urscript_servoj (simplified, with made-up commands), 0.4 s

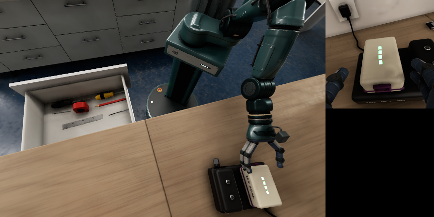R joints -100 74 31 113 161 30 -72, 483 397 326, 73 53 -43, 55 -83 -9, 84, tips 0 -50 122, 10 48 123, -10 49 123. Torso joints 740. Camera 665 115 758, -41 -13 -90, -46 88 9
servoj([-1.7396, 1.2926, 0.5463, 1.9683, 2.8026, 0.5180, -1.2501])
rq_move(52)
set_thumb([0.000, -0.050, 0.122])
set_index([0.010, 0.048, 0.123])
set_middle([-0.010, 0.049, 0.123])
set_torso([0.740])

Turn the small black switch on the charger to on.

servoj([-1.7353, 1.2925, 0.5476, 1.9683, 2.7967, 0.5199, -1.2469])
rq_move(51)
